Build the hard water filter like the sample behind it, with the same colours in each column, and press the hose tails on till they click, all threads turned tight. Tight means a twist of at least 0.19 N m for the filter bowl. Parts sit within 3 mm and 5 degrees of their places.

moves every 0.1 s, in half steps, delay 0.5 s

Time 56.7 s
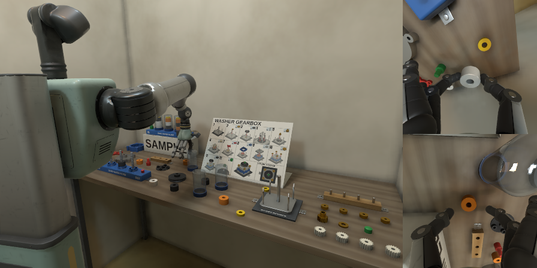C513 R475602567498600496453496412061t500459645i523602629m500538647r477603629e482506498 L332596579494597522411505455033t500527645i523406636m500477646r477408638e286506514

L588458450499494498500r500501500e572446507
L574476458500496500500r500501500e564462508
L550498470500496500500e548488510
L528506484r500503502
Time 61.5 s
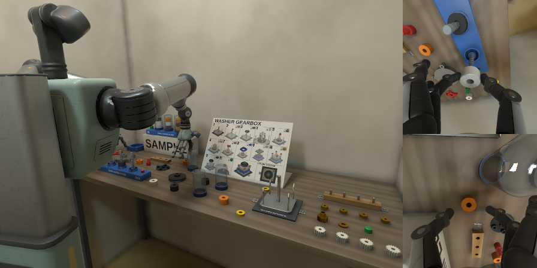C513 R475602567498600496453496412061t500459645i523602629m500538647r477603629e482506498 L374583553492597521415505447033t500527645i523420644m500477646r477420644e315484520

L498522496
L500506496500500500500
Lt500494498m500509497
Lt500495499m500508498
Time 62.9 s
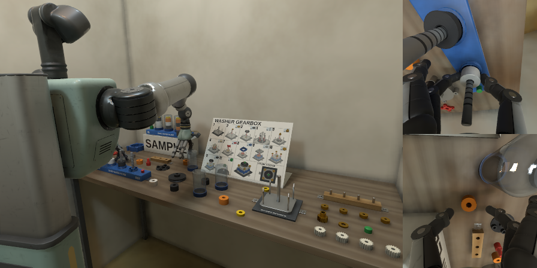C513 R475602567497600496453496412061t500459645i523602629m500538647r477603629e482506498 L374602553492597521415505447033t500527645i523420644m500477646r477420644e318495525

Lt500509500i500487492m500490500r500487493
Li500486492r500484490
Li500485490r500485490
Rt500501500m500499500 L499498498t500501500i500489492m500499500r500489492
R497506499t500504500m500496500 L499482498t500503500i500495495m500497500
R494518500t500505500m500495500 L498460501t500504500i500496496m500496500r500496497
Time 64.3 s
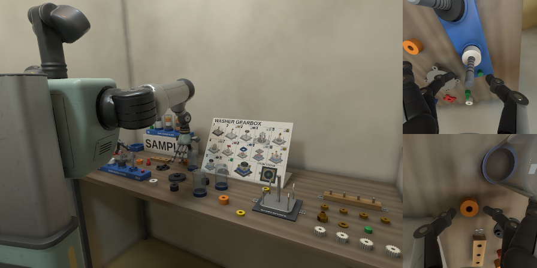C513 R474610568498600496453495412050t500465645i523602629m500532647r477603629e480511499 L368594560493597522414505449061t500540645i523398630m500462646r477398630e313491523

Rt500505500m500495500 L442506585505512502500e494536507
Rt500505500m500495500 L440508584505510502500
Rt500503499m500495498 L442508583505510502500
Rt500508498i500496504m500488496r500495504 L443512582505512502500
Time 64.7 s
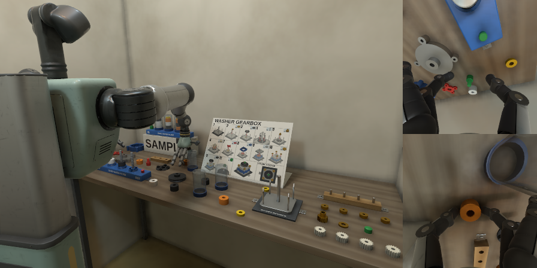C513 R474613568498600497453496412040t500469645i523602629m500527647r477603629e479515500 L355594580494597525410505457061t500540645i523398629m500461646r477399630e306494522

Rt500512496i500494505m500482493r500494505 L454520565505510502500e522544517
Rt500514496i500494505m500482493r500494505 L468528544505508502500
Ri500494505m500482494r500494505 L484522520
Ri500494505r500494505 L495506504
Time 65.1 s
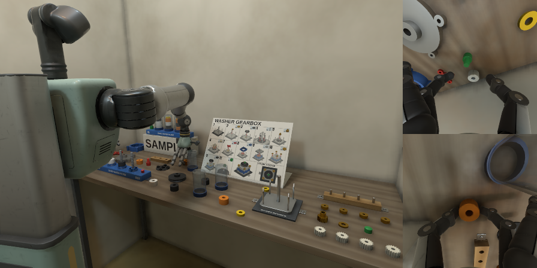C513 R474613569498600497453496412034t500472645i523602629m500523647r477603629e480515499 L342596600495596528407505465061t500540645i523398629m500461646r477399630e305501523

Ri500493505r500493505
Ri500494504r500493504
Rr500494504
Ri500495503r500494504
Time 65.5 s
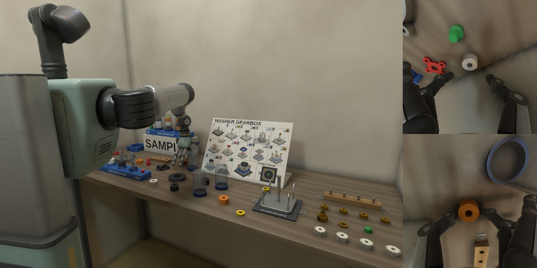C513 R474613569498600497453496412031t500473644i523597634m500522646r477597634e480515499 L333602613496595531404505471061t500540645i523398629m500461646r477399630e308508525

R500494494i500495503r500493504
R500470494i500495503r500497502
R492442492 L503498497
R473422481i500498501r500499500
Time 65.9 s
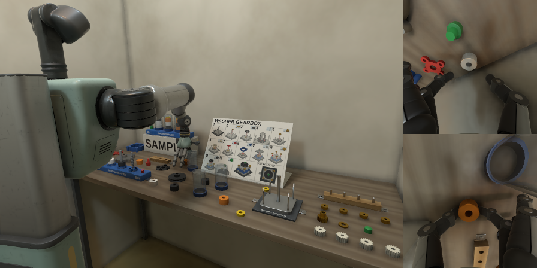C513 R473613568498600497453496412031t500473644i523590639m500522646r477589640e480515499 L333602613496595531404505471061t500540645i523398629m500461646r477399630e308509525

R453422470i500498501r500500499
R432430461
R419448456i500498501r500497501
R412460455r500495502e486462497
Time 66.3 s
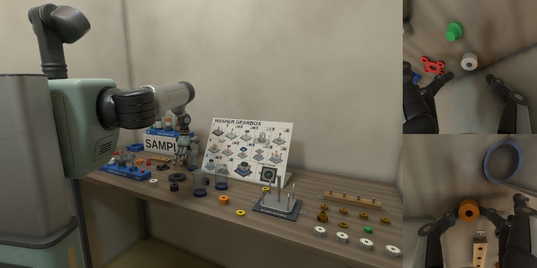C513 R473609568498600496453496412031t500473644i523585642m500522646r477584643e480514499 L333602613496595531404505471061t500540645i523398629m500461646r477399630e308509525

R411466453e480460498
R411466453e477470501
R411466453e470468502
R411466453e466468501
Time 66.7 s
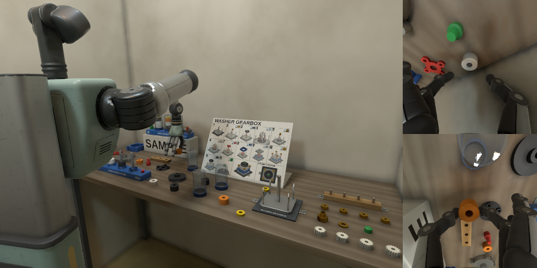C513 R461594562498600497454496411031t500473644i523583643m500522646r477583642e484502496 L333602613496595531404505471061t500540645i523398629m500461646r477399630e308509526

R411468453e462472503
R411466453e455468502
R413468454e455472502
R411472453e455484506
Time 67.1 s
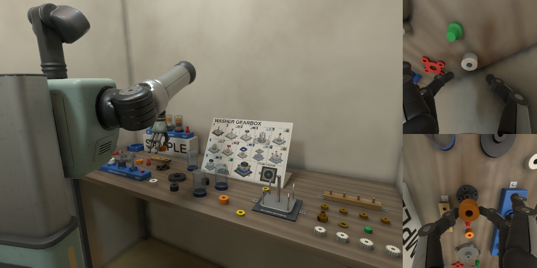C513 R441586552498600497454496412031t500473644i523582644m500522646r477578644e482494494 L333602613496595531404505471061t500540645i523398629m500461646r477399630e308509526

R414480456e456494508 L501498497501500502500
R436498466e463504509 L501498497
R462512477e476510510
R482510488
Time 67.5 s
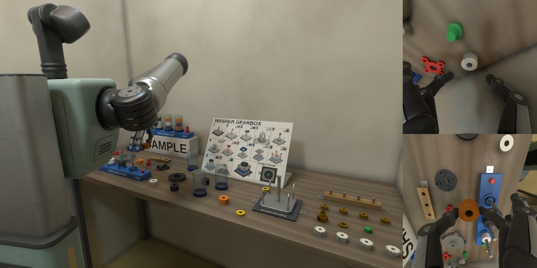C513 R421579542498600496454496412031t500473644i523582644m500522646r477578645e474486494 L333602613496595531404505471061t500540645i523398629m500461646r477399630e308509526

hold
R503498497
hold
hold
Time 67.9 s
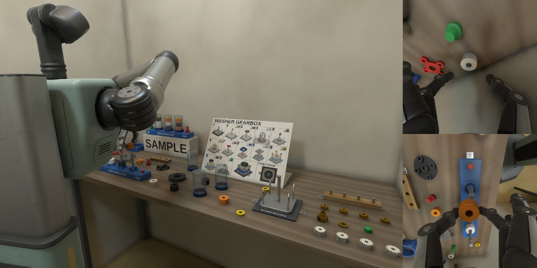C513 R405577533499600496454496412031t500473644i523582644m500522646r477578645e465483495 L333602613495595532404505471061t500540645i523398629m500461646r477399630e309509526

hold
hold
hold
hold
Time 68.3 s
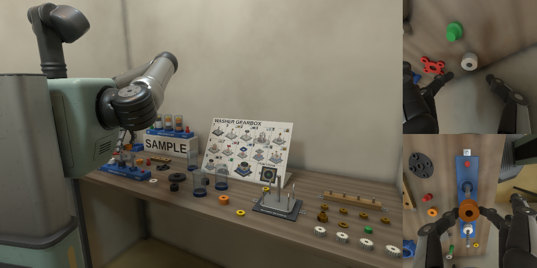C513 R403578533498600496454495412031t500473644i523582644m500522646r477578645e464484496 L333602613495595532404504471061t500540645i523398629m500461646r477399630e309509526

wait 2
R503500497
R507502495
R510502492
R510502492
R510502494
R510502494
R510502492
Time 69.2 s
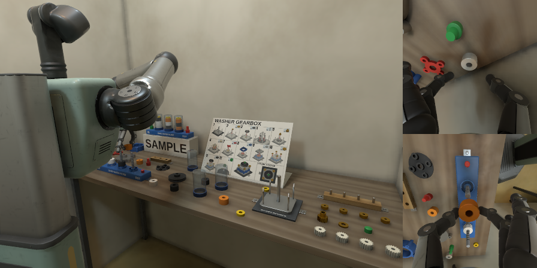C513 R404578533498600496454495411031t500473644i523582644m500522646r477578645e464484496 L333602613495595532404505471061t500540645i523398629m500461646r477399630e309509526

R510502492
R508502494
R508502494
R508502494
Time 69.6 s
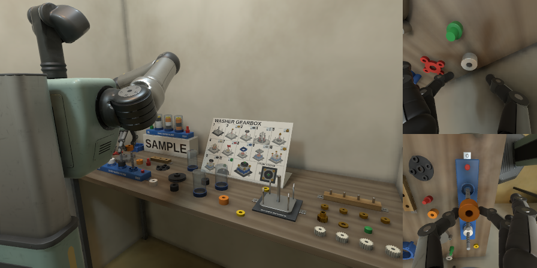C513 R406579532498600496454495412031t500473644i523582644m500522646r477578645e466484496 L333602613495595532404504471061t500540645i523398629m500461646r477399630e309509526

R507506495
R503508497
R501506497
R499504498
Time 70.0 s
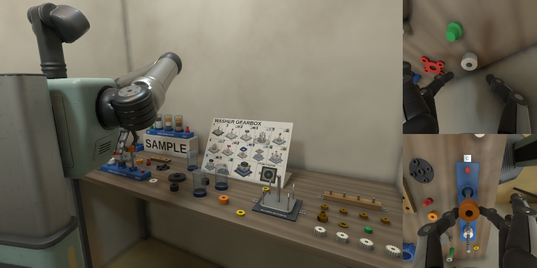C513 R407580531498600496454495412031t500473644i523582644m500522646r477578645e468485495 L333602613495595532404504471061t500540645i523398629m500461646r477399630e309509526

R499504498
R501506497
R503506497
R503504497
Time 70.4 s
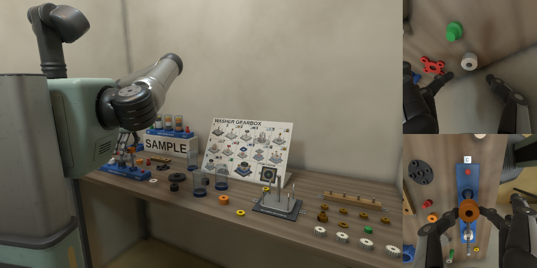C513 R408581530498600496454495412031t500473644i523582644m500522646r477578645e469486496 L333602613495595532404504471061t500540645i523398629m500461646r477399630e309509526

hold
hold
R500502496
R500520496
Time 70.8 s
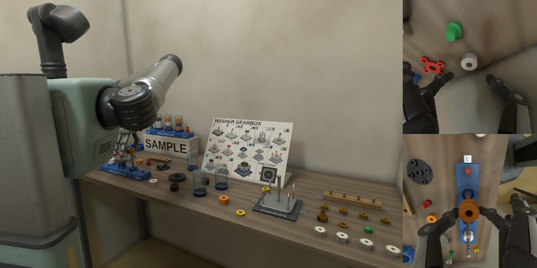C513 R408583531498600496454495412031t500473644i523582644m500522646r477578645e469486496 L333602613495595532404505471061t500540645i523398629m500461646r477399630e309509526

R501542497
R501562497
R501570497
R501562497
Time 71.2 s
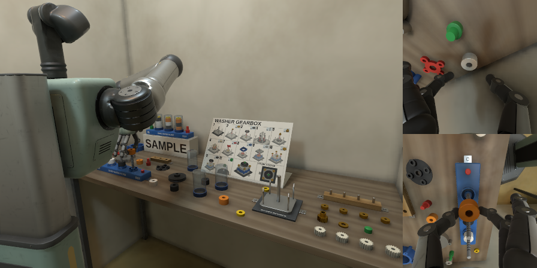C513 R408583531498600496454495412031t500473644i523582644m500522646r477578645e469487496 L333602613495595532404504471061t500540645i523398629m500461646r477399630e309509526

R501544497
R503522497
hold
hold
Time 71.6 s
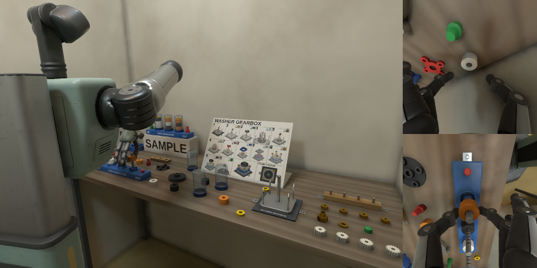C513 R408594530498600496454495412031t500473644i523582644m500522646r477578645e468492498 L333602613495595532404505471061t500540645i523398629m500461646r477399630e309509526

hold
Rt500510498m500486496
R501498497500498500500t500503499m500495499
Rt500499500m500501500
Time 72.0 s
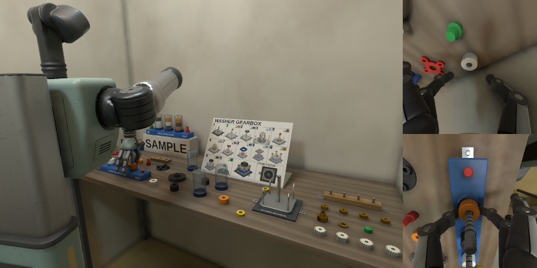C513 R408602531498600496453495412031t500473644i523582644m500522646r477578645e468499500 L333602613495595532404504471061t500540645i523398629m500461646r477399630e309509526

hold
Rt500499500
Rt500499500m500501500
Rt500497500m500503500
Rt500493500i500507496m500509500r500508496
Rt500489500i500512492m500511500r500513493
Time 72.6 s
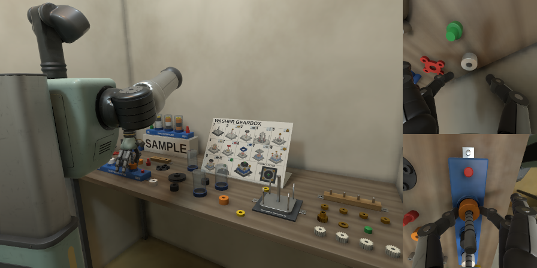C513 R408602531498600496454495411033t500472645i523582644m500523647r477578645e468499500 L333602613495595532404504471061t500540645i523398629m500461646r477399630e309509526

Rt500492500i500516489r500514492
Rt500496500i500512491r500513492
R501496497t500500501i500510493r500510493 L501498497t500499500m500501500
R501478497t500497500i500506495m500504500r500509493e500484496 L503508497t500495500m500505500
R507456495i500504497r500506495e507472491 L507520497
R536454487500508500500e536472483 L507534497t500495500m500505500
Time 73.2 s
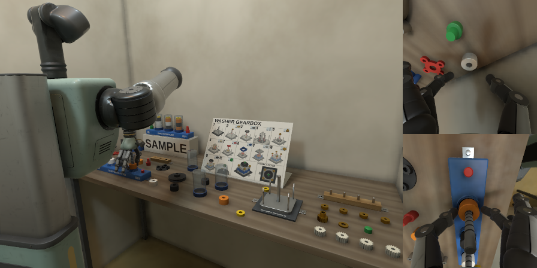C513 R408602530498600496454495411047t500466645i523587641m500531647r477584642e468499500 L333602613495595532404504471061t500540645i523398629m500461646r477399630e309509526

R572464476498518501500i500501499r500502498e567478474 L506542498t500495500m500505500
R596480466496522500500 L503536497t500495500m500505500
R604494463495524498500 L503524497t500495500m500505500
R604502463497524497500i500503497 L501512497t500495500m500505500
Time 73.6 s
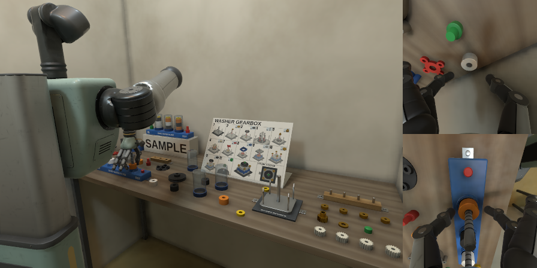C513 R408601530498600496454495411056t500462645i523600631m500536647r477598633e468497500 L333603613495595532404505471060t500540645i523398629m500463646r477399630e309509526

R602504464497524497500 Lt500495500m500505500
R602504464497526497500e575500451 Lt500495500m500505500
R602504464497526497500 Lt500495500m500505500
R601504462497524497500i500503497 Lt500495500m500505500
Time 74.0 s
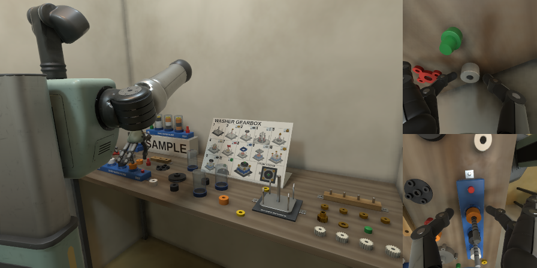C513 R421593526498600495445494417061t500459645i523601631m500538647r477602629e481492494 L334612613495595531404504471048t500534645i523398629m500469647r477399630e311514527

R600506465497524497500 Lt500499500m500501500
R602506464497524497500 Lt500496499i500502502m500508498r500500499
R604504463497524497500e554506436 Lt500491497i500504504m500515495r500503502
R602504464496524495500 Lt500487496i500506505m500520493r500506505
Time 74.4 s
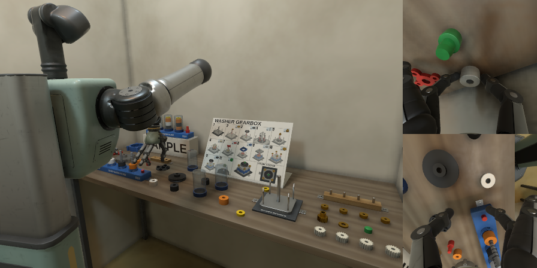C513 R443594519498600493430494429061t500459645i523601631m500538647r477602629e500493484 L334613613495595532404504471037t500529645i523398629m500474646r477399630e311515527

R602504464496526495500 Li500506505r500506505
R599510463496524495500 Lt500487496i500506505m500519493r500505503
R597514463496524495500 Lt500491498i500506505m500513496r500504503
R575524473498520496500 Lt500494499i500507505m500508498
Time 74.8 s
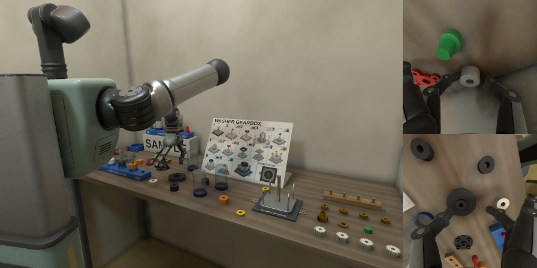C513 R466595511498600491418493443061t500459645i523601631m500538647r477602629e515495470 L334613613495595531404504471034t500527645i523398629m500476647r477399631e311515527

R549528482498514496500 Lr500504503
R522518491498508496500 Li500502502r500501500
R506506498 Li500503501
R499500498500500500500
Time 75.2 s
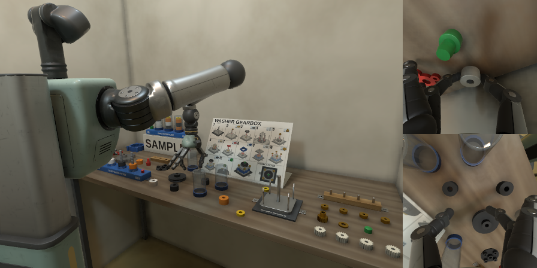C513 R488597504498599488409494460062t500459645i523601631m500538647r477602629e526498455 L334613613495595532404504471031t500526645i523404635m500477646r477408638e311515527

Li500500499
hold
hold
R497498499
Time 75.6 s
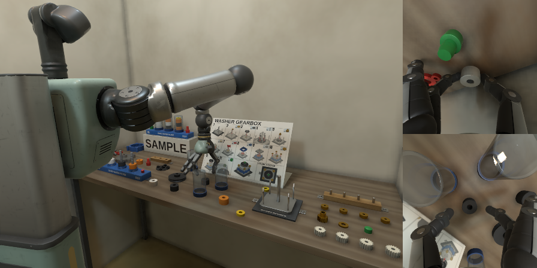C513 R500602500499599487404495471062t500459645i523601631m500538647r477602629e530502448 L334613613495595532404504471032t500527645i523410639m500477646r477412641e311515527

R496498500
R494498500
hold
hold
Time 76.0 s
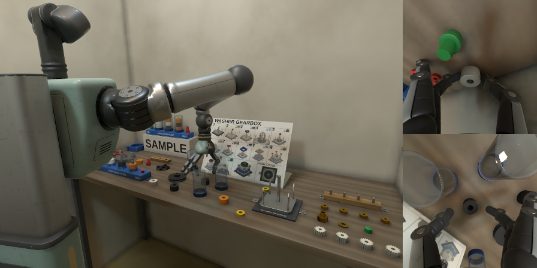C513 R500603500499599487404495471062t500459645i523601631m500538647r477602629e530502448 L334613613495595532404504471032t500527645i523416643m500477646r477415643e311515527

L498496496
L500476496
L503452492
L520436474500496500500
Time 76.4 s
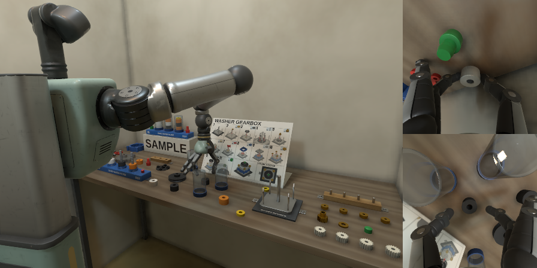C513 R500602500499599487404495471062t500459645i523601631m500538647r477602629e530502449 L334613613495595532404504471032t500527645i523415643m500477646r477415643e311515527

L536432452499494498500
L551440435499492498500t500493498m500510497e487458490
L554456427498492501500t500492498i500495497m500512497e497464493
R499498498 L560464425498492501500t500490497m500514496r500496497e502472495
L560468427498492501500t500489497m500516495
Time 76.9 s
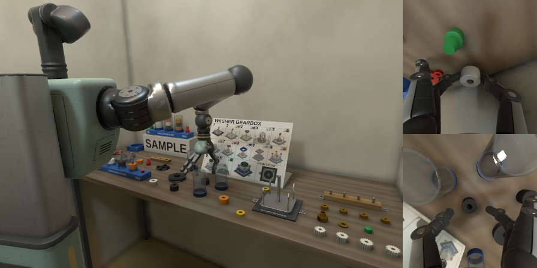C513 R500602500499599487404495471062t500459645i523601631m500538647r477602629e530502449 L335608613495595532404505471032t500527645i523415643m500477646r477415643e310512526

L560470425500492500500t500488496i500498499m500517494
L561468422499492498500t500487496m500519493
L561468422497492499500t500488496m500517494e527474502
Re496494506 L561466424498492501500t500487496m500519493e542456502
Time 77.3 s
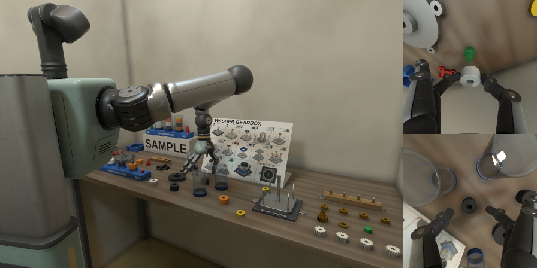C513 R500602500499599487404495471062t500459645i523601631m500538647r477602629e530502449 L345596600494595531406505466032t500527645i523415642m500477646r477415643e305503524

L563466424500492500500t500489497m500516495e551444498
L561468424500492500500t500491498m500515496e556442494
L561468424497492499500t500495499m500509498e563440489
L560468425497490499500e560448488
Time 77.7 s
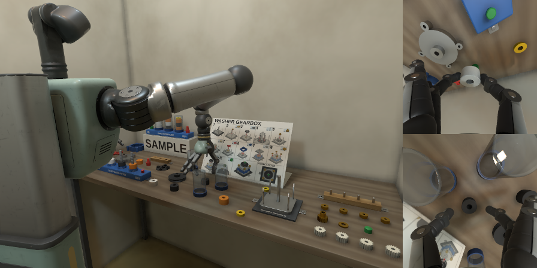C513 R500602500499599487404495471062t500459645i523601631m500538647r477602629e530502449 L358589583492595531408505461031t500526645i523411640m500477646r477416643e306498523

L559472423500490500500e566450486
L556480427500492500500i500499499r500494496e564462486
L543496443e550486494
L529510462499496498500i500500499
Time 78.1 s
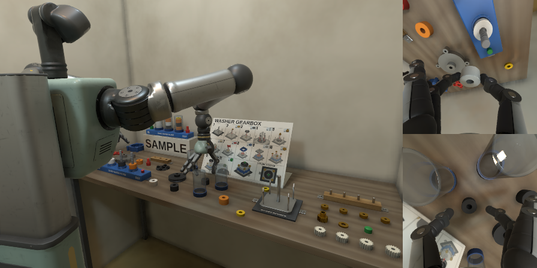C513 R500602500499599487404495471062t500459645i523601631m500538647r477602629e529501449 L372582567490595531411505455032t500526645i523411640m500477646r477416643e316487522

L512510482i500502501
L500504494i500504503
L497500497i500506503
Li500503502
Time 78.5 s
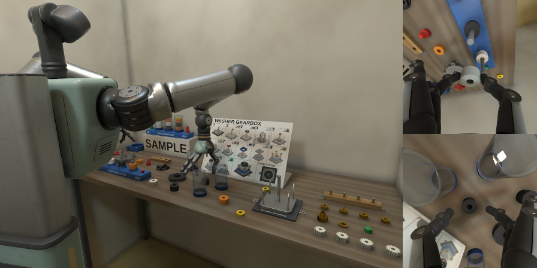C513 R500602500499599487404495471062t500459645i523601631m500538647r477602629e529501449 L385576550487595530414505449032t500527645i523411640m500477647r477416643e330476519

Li500499499
Li500501500
Li500501500
hold
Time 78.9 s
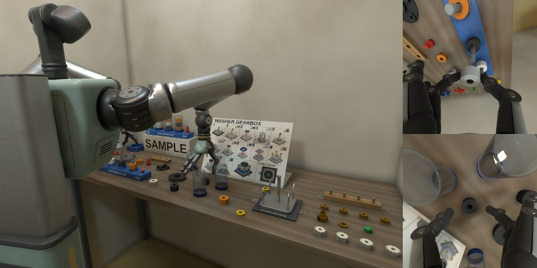C513 R500602500499599487404495471062t500459645i523601631m500538647r477602629e529501449 L389578545487595529415505448032t500527645i523412640m500477647r477414642e334476519

Li500503501
hold
L500500496
L503502492
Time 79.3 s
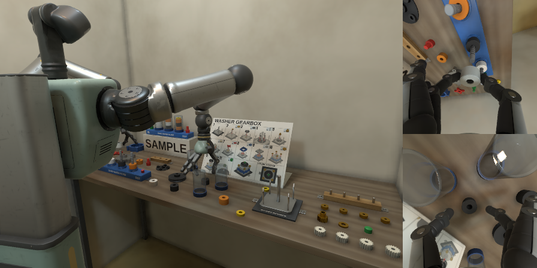C513 R500602500499599487404495471062t500459645i523601631m500538647r477602629e529502449 L389578545487595529415505448032t500527645i523417643m500477647r477414642e334476519

L504504490
L502502488
L502502488
L502502490
L502504490
L502504490
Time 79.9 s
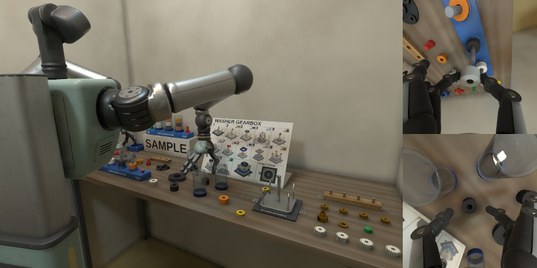C513 R500602500499599487404495471062t500459645i523601631m500538647r477602629e529502449 L389579545487595529415505448032t500527645i523420644m500477647r477414642e334476519

L503506492
L500506496
L499506498
L497506499500500500500
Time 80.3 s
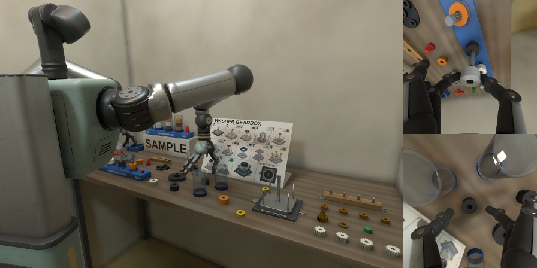C513 R500602500499599487404495471062t500459645i523601631m500538647r477602629e529502449 L391579543487595529415505448032t500527645i523420644m500477647r477414642e336477519

L496506500
L496506500
L497506499
L498506496
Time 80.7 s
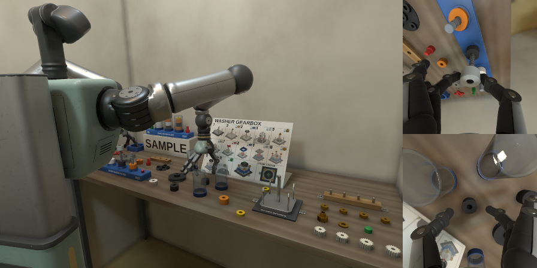C513 R500602500499599487404495471062t500459645i523601631m500538647r477602629e529502449 L391581541487595529415505448032t500527645i523420644m500477647r477414642e337477520

hold
hold
hold
hold
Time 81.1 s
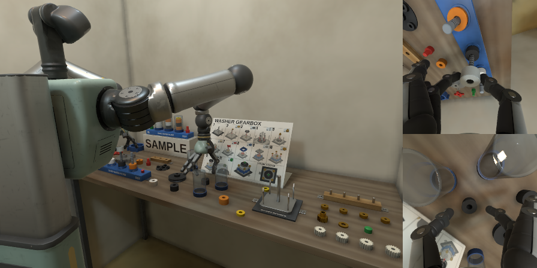C513 R500602500499599487404495471062t500459645i523601631m500538647r477602629e529501449 L391583542487595529415505448032t500527645i523420644m500477647r477414642e337478520

hold
L496498500
hold
hold
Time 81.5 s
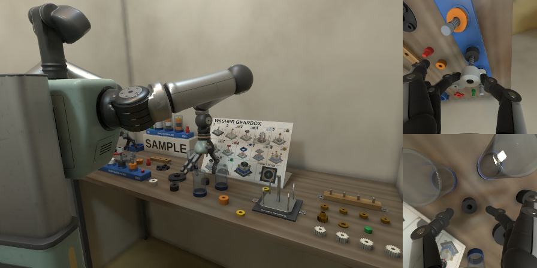C513 R500602500499599487404495471062t500459645i523601631m500538647r477602629e529501449 L391584541487595529415505448032t500527645i523420644m500477647r477414642e338479520

L497500499
hold
hold
L497512499
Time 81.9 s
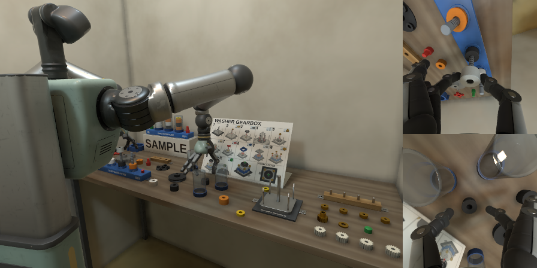C513 R500602500499599487404495471062t500459645i523601631m500538647r477602629e529501449 L391583542487595529415505448032t500527645i523420644m500477647r477414642e337479520

L497526497
L497540499
L499550498e518526512
L498546496
L497530497
L497514497
